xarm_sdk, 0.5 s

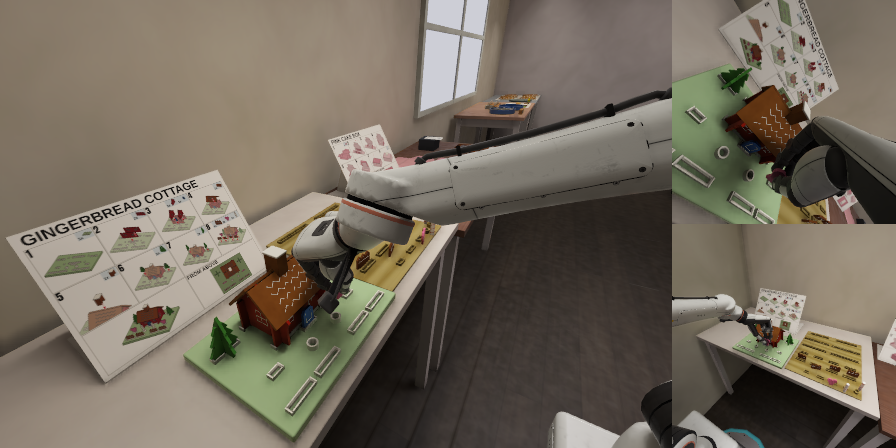R 594 14 104, 1 -43 -90, 100 -8 5, 2, tips 21 55 177, 34 77 179, 8 79 178, -14 60 79, -31 59 72. Base. Camera 316 404 482, 51 -73 -46, -83 -55 -5
arm.set_servo_cartesian([594.0, 13.6, 104.2, 176.9, 25.1, 84.2])
arm.set_gripper_position(10)
arm.move_thumb(21.3, 55.0, 176.8)
arm.move_index(33.8, 76.5, 178.5)
arm.move_middle(8.3, 79.1, 177.6)
arm.move_ring(-14.1, 59.9, 79.5)
arm.move_little(-30.9, 59.1, 72.2)
base.move(0.0, 0.0, 0.0)

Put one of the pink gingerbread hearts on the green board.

arm.set_servo_cartesian([614.9, 135.0, 113.7, 176.8, 24.6, 87.9])
arm.set_gripper_position(0)
arm.move_thumb(22.3, 64.9, 173.3)
arm.move_index(32.7, 70.8, 176.4)
arm.move_middle(8.5, 75.0, 175.4)
arm.move_ring(-14.5, 59.7, 79.5)
arm.move_little(-30.3, 59.0, 72.1)
base.move(0.2, -0.1, 0.0)
